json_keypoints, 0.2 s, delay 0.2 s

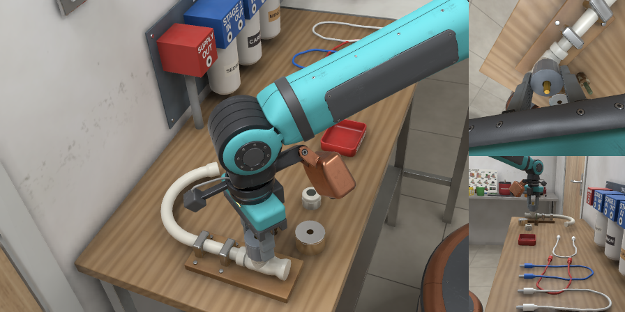R 452 480 86, 0 0 -100, 91 -42 0, 42. Camera 104 885 755, 50 -55 -67, -80 -59 -11
{"arm": {"points": [452.0, 480.7, 206.2, 423.6, 493.3, 86.2, 480.0, 467.4, 86.2]}}

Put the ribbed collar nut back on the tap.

{"arm": {"points": [452.2, 480.6, 203.9, 417.8, 497.0, 83.9, 486.0, 463.4, 83.9]}}
